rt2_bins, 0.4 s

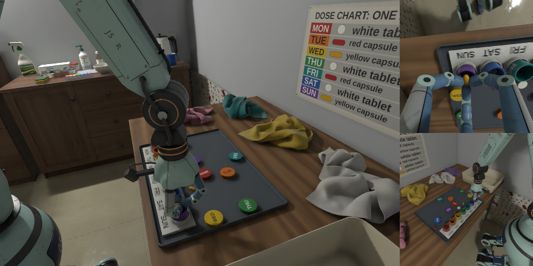R 310 -169 828, 0 0 -100, 77 63 0, 8, tips 0 -13 132, 11 6 133, -9 5 132. Camera 157 -511 1220, 47 74 -48, 83 -56 -6

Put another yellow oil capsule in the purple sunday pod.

0 129 128 128 128 128 128 231 128 123 129 134 133 131 124 130 129
